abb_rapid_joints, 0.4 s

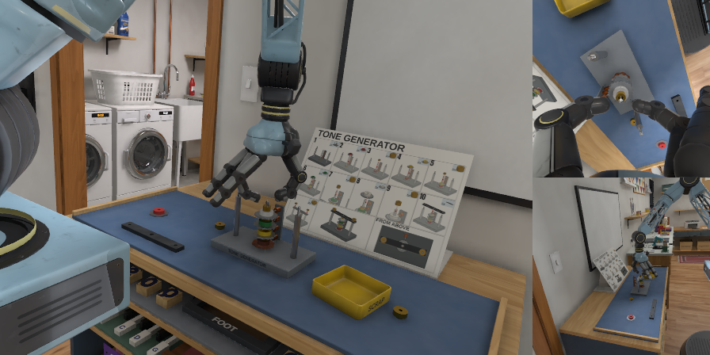R joints 40 32 46 118 -34 43 -117, 619 -31 140, 0 0 -100, -81 58 0, 34, tips 0 -30 158, 30 124 157, 0 27 160, -30 124 157. Torso joints 522. Camera -99 -438 411, 84 48 -26, 52 -85 9
MoveAbsJ [40.3,32.4,46.1,118.3,-34.4,43.3,-116.9], vmax, fine, tool0;
g_MoveTo 33.8;
Set_thumb [0.0,-29.7,157.9];
Set_index [30.3,124.5,157.0];
Set_middle [0.0,27.4,160.2];
Set_ring [-30.3,124.3,157.2];
Set_torso [521.6];

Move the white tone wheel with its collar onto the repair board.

MoveAbsJ [38.6,34.1,43.8,119.0,-36.7,40.8,-114.9], vmax, fine, tool0;
g_MoveTo 21.3;
Set_thumb [0.0,-22.1,157.9];
Set_index [30.3,123.9,157.8];
Set_middle [0.0,20.2,160.2];
Set_ring [-30.3,124.2,157.3];
